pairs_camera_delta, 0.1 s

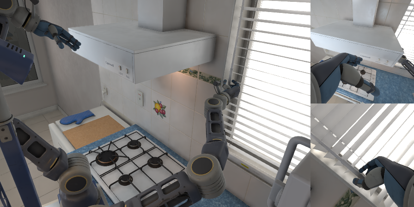R 348 -103 1036, 3 -63 78, 100 2 -2, 11, tips 12 23 104, 13 57 105, 6 36 60, -9 33 55. L -296 -203 767, 71 70 7, -21 30 -93, 81, tips 13 10 103, 18 -89 104, 3 -89 105, -11 -90 102. Camera 1041, 1 -88 -47

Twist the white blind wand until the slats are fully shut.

R: position x=+2 y=+0 z=+0 rotation rx=+2.6 ry=-11.5 rz=-6.0 grip=-1 thumb thumb_x=+0 thumb_y=+0 thumb_z=+0 index index_x=+0 index_y=+0 index_z=+0 middle middle_x=+0 middle_y=+0 middle_z=+1 ring ring_x=+0 ring_y=+0 ring_z=+0 | L: rotation rx=+0.1 ry=+0.0 rz=-0.1
